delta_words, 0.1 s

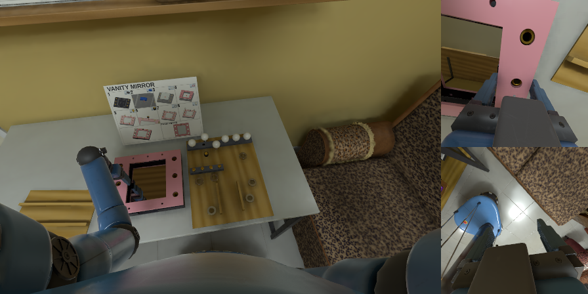R 510 768 -92, 0 100 0, 90 0 -44, 94. L -441 824 347, 1 100 0, -99 1 -15, 70. Base. Camera 884, 0 84 54, 100 0 0

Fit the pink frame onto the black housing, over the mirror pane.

R right 0 L left 1 down 2 near 1 ccw 1 close 10
